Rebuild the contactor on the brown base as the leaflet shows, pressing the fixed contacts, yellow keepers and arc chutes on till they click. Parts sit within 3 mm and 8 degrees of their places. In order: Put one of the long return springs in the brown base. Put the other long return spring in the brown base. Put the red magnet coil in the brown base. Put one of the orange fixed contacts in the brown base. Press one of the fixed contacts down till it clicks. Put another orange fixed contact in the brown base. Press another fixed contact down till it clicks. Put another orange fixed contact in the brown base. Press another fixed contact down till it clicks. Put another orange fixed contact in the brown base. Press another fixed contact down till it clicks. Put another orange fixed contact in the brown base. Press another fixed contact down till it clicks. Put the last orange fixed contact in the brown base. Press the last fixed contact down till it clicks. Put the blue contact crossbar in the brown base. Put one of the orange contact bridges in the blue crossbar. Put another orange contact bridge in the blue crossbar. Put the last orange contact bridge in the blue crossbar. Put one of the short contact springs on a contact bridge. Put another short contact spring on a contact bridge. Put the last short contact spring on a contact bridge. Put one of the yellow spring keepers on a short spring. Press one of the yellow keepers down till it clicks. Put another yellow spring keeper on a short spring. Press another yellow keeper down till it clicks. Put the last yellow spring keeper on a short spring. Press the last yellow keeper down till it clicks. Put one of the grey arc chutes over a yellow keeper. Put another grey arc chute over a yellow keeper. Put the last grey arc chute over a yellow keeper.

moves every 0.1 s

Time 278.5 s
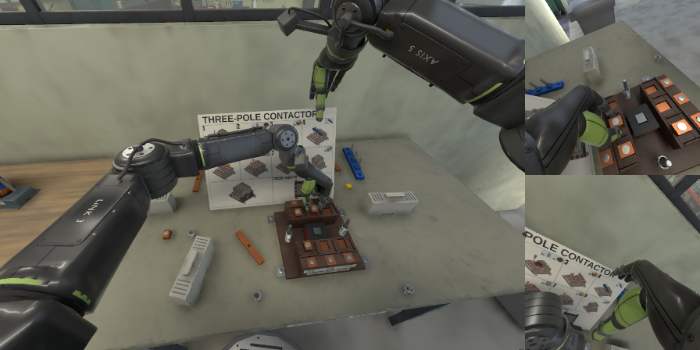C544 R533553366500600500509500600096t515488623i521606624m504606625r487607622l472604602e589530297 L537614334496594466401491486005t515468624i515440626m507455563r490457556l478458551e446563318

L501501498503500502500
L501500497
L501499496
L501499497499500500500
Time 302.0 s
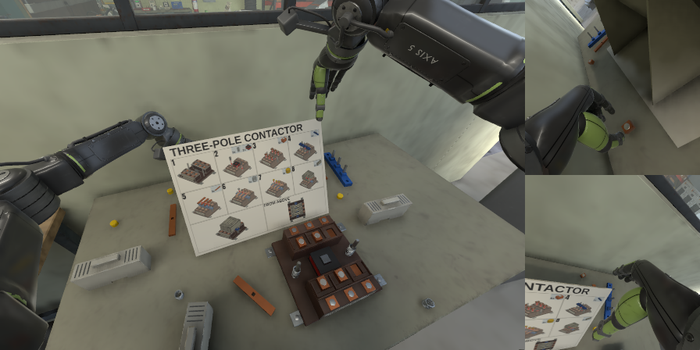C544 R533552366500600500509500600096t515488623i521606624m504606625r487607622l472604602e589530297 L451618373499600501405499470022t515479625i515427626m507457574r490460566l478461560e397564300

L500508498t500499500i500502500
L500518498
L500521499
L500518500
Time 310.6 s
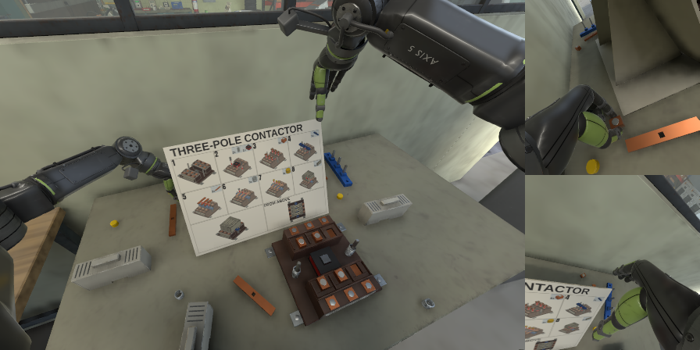C544 R533553367500600500509500600096t515488623i521606624m504606625r487607622l472604602e589530297 L436630356509597478407500462007t515469624i516439626m506457574r490460566l478461559e387569290

Lt501493498i501509497m500500498r500500497l501500498
Lt501488496i502513495m500500497
Li502512496m500500497r500500497l501499497
Lm500500497r500500497
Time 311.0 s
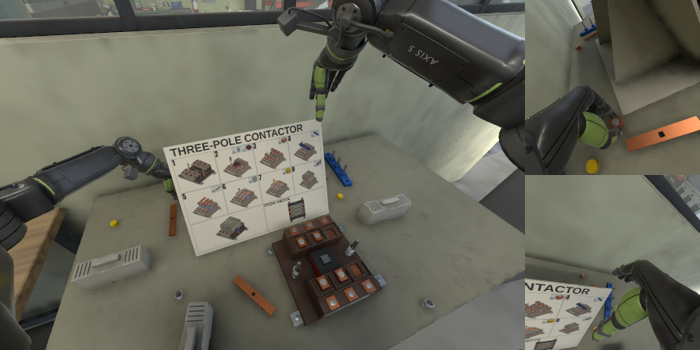C544 R533553367500600500509500600096t515488623i521606624m504606625r487607622l472604602e589530297 L436630356509597478407500462005t515469624i516441625m506456572r490460563l479461557e387569289

L501498499t501488497m500500497r500500497l500500498
Lm500500497r500500497l500500498
hold
Lm500500497r500499497l500499498
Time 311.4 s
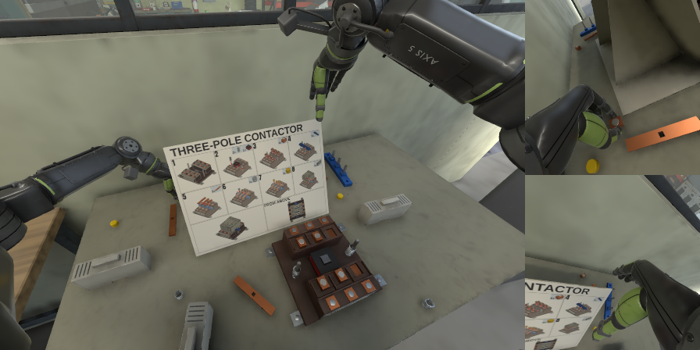C544 R533553366500600500509500600096t515488623i521606624m504606625r487607622l472604602e589530297 L436630356509597478407500462005t515469624i516441625m506456568r490460560l479460554e387569289

hold
Lm500500497r500499498l500499498
L501498499
Lm500500497r499499498
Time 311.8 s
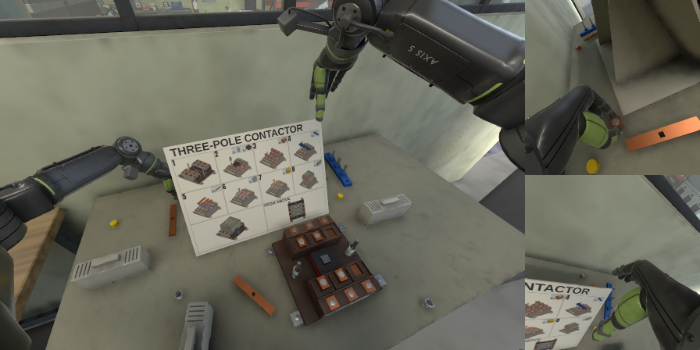C544 R533553367500600500509500600096t515488623i521606624m504606625r487607622l472604602e589530297 L436630356509597478407500462005t515469624i516441625m506456565r490459557l478459552e387569290

hold
hold
L501484498
L501468498
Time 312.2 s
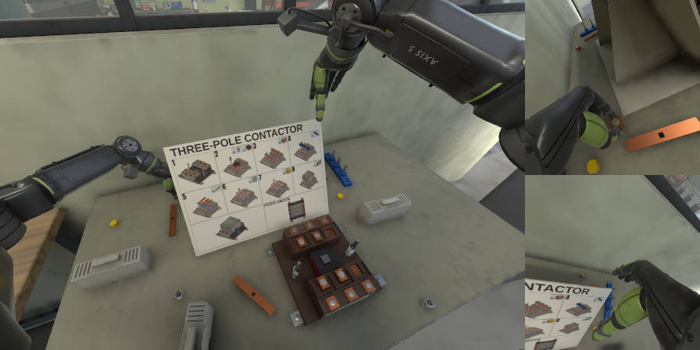C544 R533553366500600500509500600096t515488623i521606624m504606625r487607622l472604602e589530297 L436628356509597478407500462005t515469624i516441625m506456563r490458556l478459552e387568289

L501453499
L501443498
L501439498e498477501
L501440498e501476505
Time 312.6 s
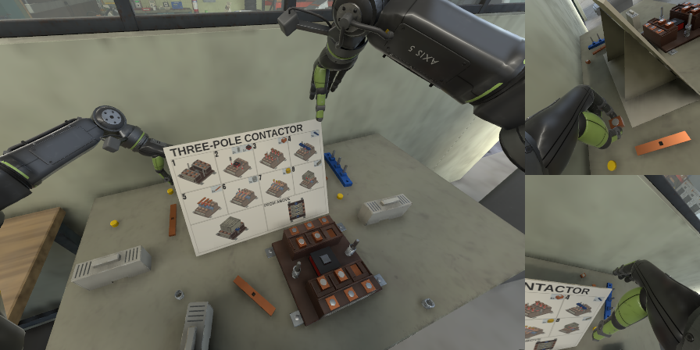C544 R533553366500600500509500600096t515488623i521606624m504606625r487607622l472604602e589530297 L436605356509597479407500462005t515469624i516441625m506456563r490458556l478459552e385560288

L501439498
L501439498
L502440499
L503441498
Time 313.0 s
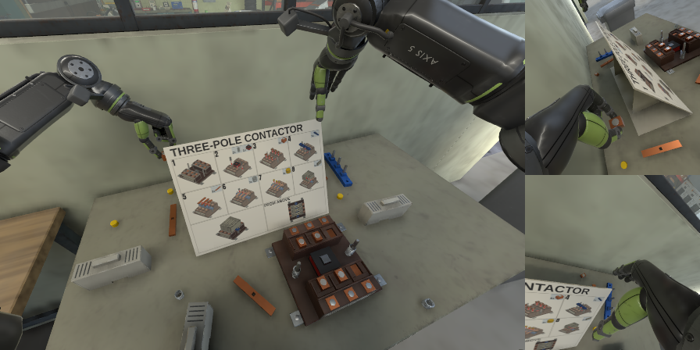C544 R533553367500600500509500600096t515488623i521606624m504606625r487607622l472604602e589530297 L436578356509597479408500462005t515469624i516441625m506456563r490458556l478459552e387551291

L510442494e510476508
L520449488
L535466481500501500500
L548484475
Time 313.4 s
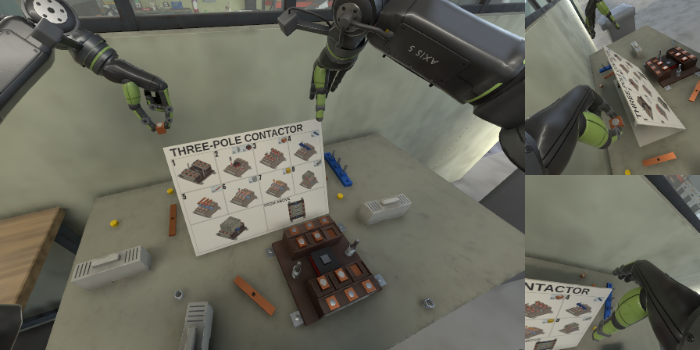C544 R533552366500600500509500600096t515488623i521606624m504606625r487607622l472604602e589530297 L445558351509597479407500462005t515469624i516441625m506456563r490458556l478459552e390543293

L553494472
L554498472e505495504
L554500472
L554501472500501500500
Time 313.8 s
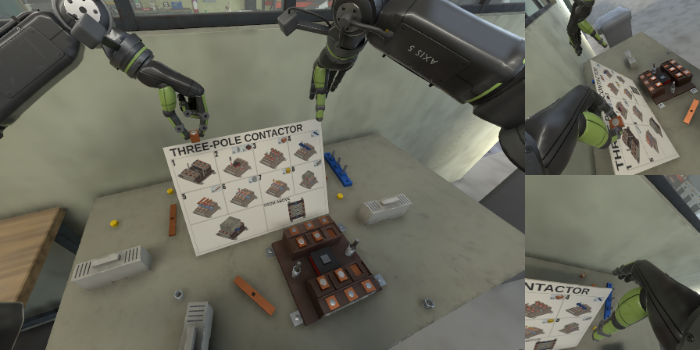C544 R533552367500600500509500600096t515488623i521606624m504606625r487607622l472604602e589530297 L468557339508597479407500463005t515469624i516441625m506456563r490458556l478459552e392541295

L554504472
L554507473e518494514
L552512473e519494514
L551516473e522497516
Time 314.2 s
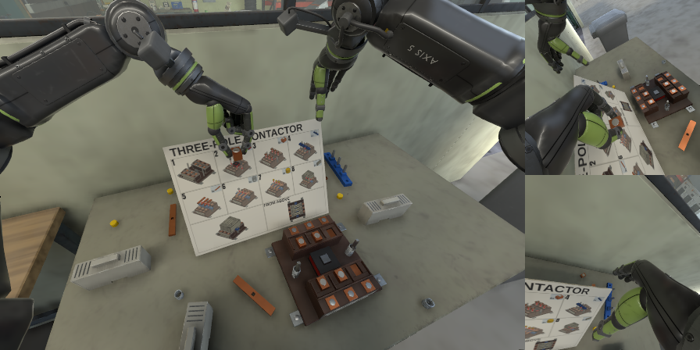C544 R533552367500600500509500600096t515488623i521606624m504606625r487607622l472604602e589530297 L491560327508597478407500464005t515469624i516441625m506456563r490458556l478459552e399538301

L550521474500501499500t502487496m500499500r500499499l500499499e525499517
L548526475
L545530476
L543532477
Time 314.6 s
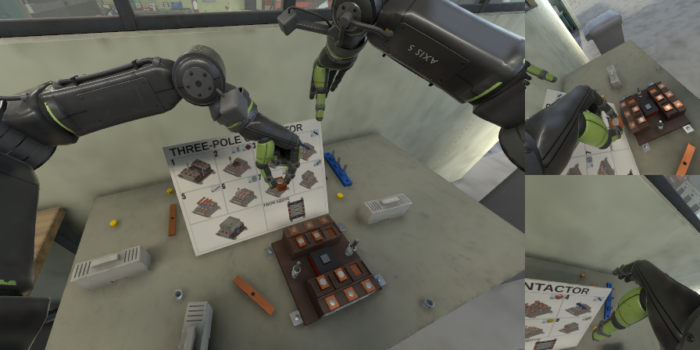C544 R533552367500600500509500600096t515488623i521606624m504606625r487607622l472604602e589530297 L512572316508597478406500465006t515469624i516441625m506455563r490457555l478458551e411538308

L542535477
L542536478e537506515
L542536478500501500500e540507514
L541536478
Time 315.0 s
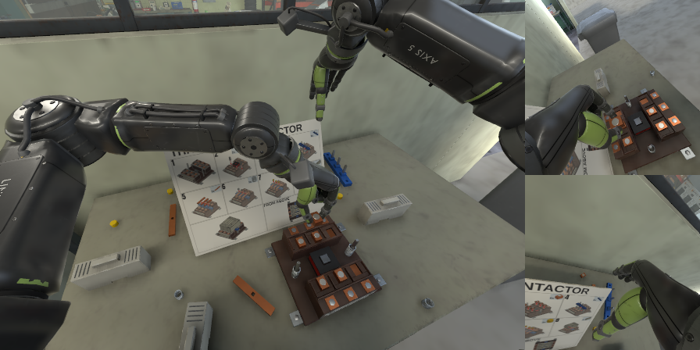C544 R533552367500600500509500600096t515488623i521606624m504606625r487607622l472604602e589530297 L531588307508597477406499466006t516469624i516441625m506455563r490457555l478458551e428541315

L542537478
L541536479501500499500
L538534480
L533531482
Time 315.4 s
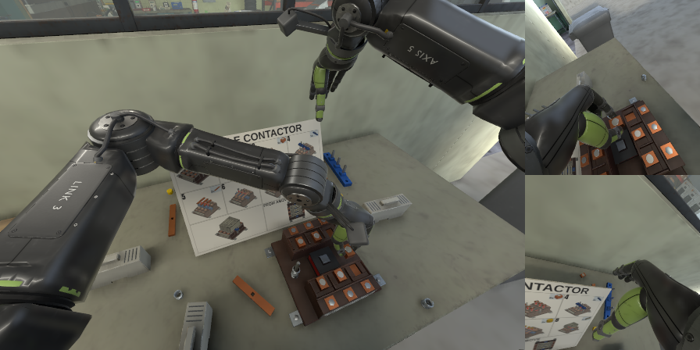C544 R533553367500600500509500600096t515488623i521606624m504606625r487607622l472604602e589530297 L548604297508597477406500467006t516468624i516441625m506455563r490457555l478458551e447549318

L522526489
L510519495
L502510498
hold
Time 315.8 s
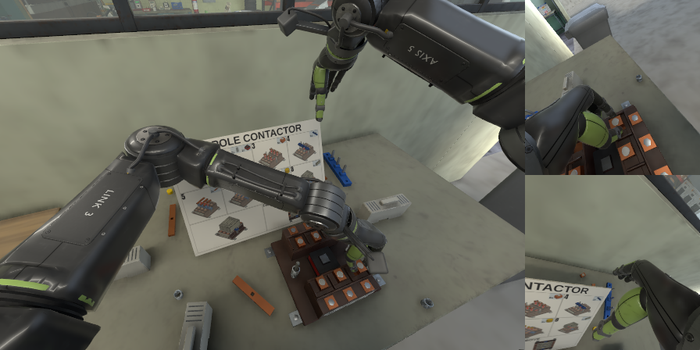C544 R533553367500600500509500600096t515488623i521606624m504606625r487607622l472604602e588530297 L555613294508597478406500466006t516468624i516441625m506455563r490457555l478458551e455555318

L499499500
hold
hold
hold
L498499500
